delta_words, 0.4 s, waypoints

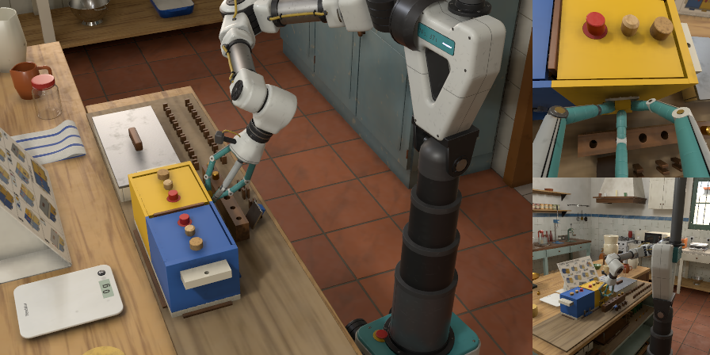R -144 1102 1497, -52 86 2, 17 9 98, 12, tips 0 -16 200, 17 11 201, -1 1 196. Base. Camera 1212, -1 57 82, 100 2 0

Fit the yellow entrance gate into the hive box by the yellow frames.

R down 10 near 10 tipaway 1 tipleft 1 close 12t500511497i491487496m500500500 B500500500
